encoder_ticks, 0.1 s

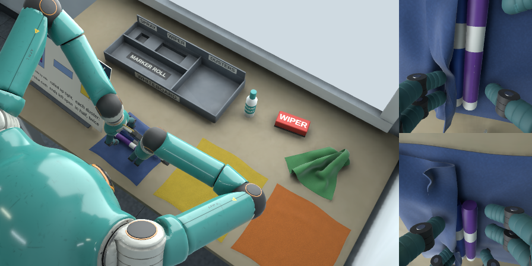R joints 82 39 -71 121 54 -70 -84, 383 63 29, 15 43 -89, -99 -1 -17, 41, tips 0 -30 145, 12 28 147, -12 28 147. L joints 130 51 -127 131 -111 53 -69, 385 156 27, 16 11 -98, -99 -1 -16, 40, tips 0 29 146, 12 -28 147, -12 -28 147. Torso joints 410. Base. Camera -84 -482 1264, 43 30 -85, 61 -79 3
2984,2489,1239,3421,2664,1257,1093,41,0,-30,145,12,28,147,-12,28,147,3522,2630,603,3541,789,2656,1259,40,0,29,146,12,-28,147,-12,-28,147,410,0,0,2048

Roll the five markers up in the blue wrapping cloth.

2984,2489,1239,3420,2667,1257,1092,40,0,-29,145,12,28,147,-12,28,147,3522,2630,603,3540,790,2656,1258,40,0,29,146,12,-28,146,-12,-28,147,410,0,0,2048
